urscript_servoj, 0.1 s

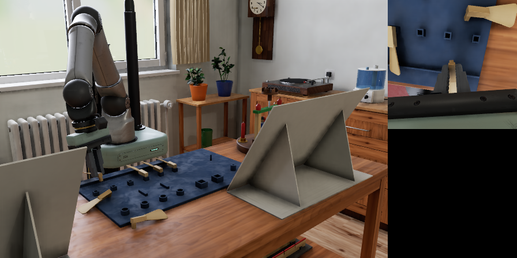R joints 51 28 17 102 2 48 -48, 477 -290 50, 14 10 -99, 20 -98 -7, 11. Torso joints 435. Base. Camera 1387 -678 431, -75 61 -26, 63 77 -1
servoj([0.8872, 0.4926, 0.3008, 1.7728, 0.0279, 0.8404, -0.8369])
rq_move(230)
set_torso([0.435])
set_base([0.000, 0.000, 0.0000])

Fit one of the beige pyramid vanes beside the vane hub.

servoj([0.8565, 0.4461, 0.3196, 1.8029, 0.0258, 0.8552, -0.8320])
rq_move(254)
set_base([0.000, 0.000, 0.0001])
